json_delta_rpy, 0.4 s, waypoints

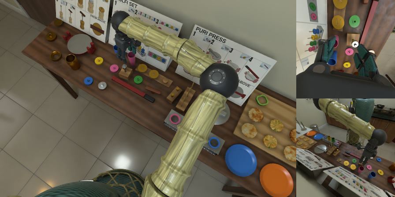R 820 -141 169, -1 0 -100, -77 63 1, 64. Base. Camera 207 -256 1043, 38 1 -93, -1 -100 -1

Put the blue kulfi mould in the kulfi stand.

{"arm": {"position": {"x": 87.9, "y": 61.4, "z": -12.1}, "rotation": {"roll": 0.1, "pitch": -0.7, "yaw": 0.0}}}
